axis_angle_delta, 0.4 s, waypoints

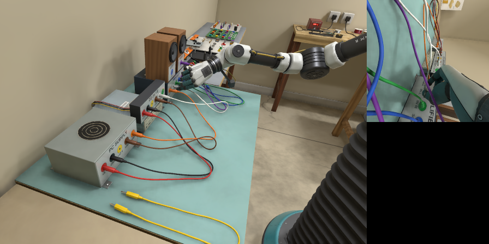R 617 -502 54, 73 -40 -56, 52 85 7, 0, tips 15 37 124, 16 56 125, 6 44 67, -10 40 59, -21 40 53. Base. Camera 806 275 464, -21 -78 -59, -97 22 6

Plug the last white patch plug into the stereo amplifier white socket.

position: 0.8 -0.4 0.3; rotation: -0.63 -0.76 -0.19 0.1; thumb: 0.4 2.9 -1.3; index: 0.6 -2.9 -1.5; middle: 0.0 0.0 -0.4; ring: -0.1 0.2 -0.3; little: 0.0 0.1 -0.2
base: 0.0 0.0 0.0
